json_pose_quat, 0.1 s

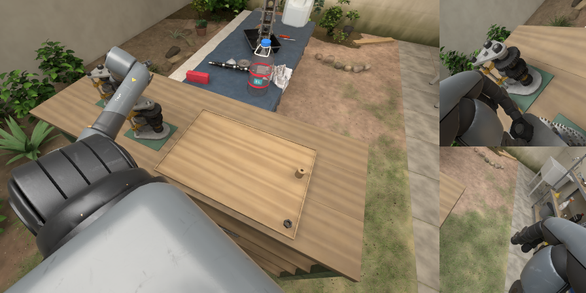R 487 -381 331, 0 0 -100, 100 0 0, 96, tips 17 -13 122, 29 106 123, 6 107 125, -18 107 121. L 320 755 208, 0 1 -100, -4 -100 -1, 11, tips 16 -25 123, 25 -62 124, 6 -44 73, -13 -40 65. Base. Head 43 54. Camera 104 49 721, 43 40 -81, 68 -73 0
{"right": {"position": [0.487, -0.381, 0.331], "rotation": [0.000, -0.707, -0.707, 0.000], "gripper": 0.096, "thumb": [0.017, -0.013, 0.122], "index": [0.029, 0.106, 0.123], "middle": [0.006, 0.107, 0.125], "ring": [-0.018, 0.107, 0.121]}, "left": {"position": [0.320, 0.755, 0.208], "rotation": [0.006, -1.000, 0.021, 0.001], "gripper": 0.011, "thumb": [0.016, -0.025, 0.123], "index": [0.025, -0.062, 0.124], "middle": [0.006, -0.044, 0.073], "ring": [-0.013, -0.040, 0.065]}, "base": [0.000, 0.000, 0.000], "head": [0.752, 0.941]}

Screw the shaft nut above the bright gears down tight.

{"right": {"position": [0.486, -0.380, 0.331]}, "left": {"position": [0.322, 0.759, 0.208], "rotation": [0.004, -0.971, 0.241, 0.000], "gripper": 0.000, "thumb": [0.018, -0.042, 0.120], "index": [0.024, -0.049, 0.120], "middle": [0.006, -0.044, 0.070], "ring": [-0.013, -0.040, 0.062]}}
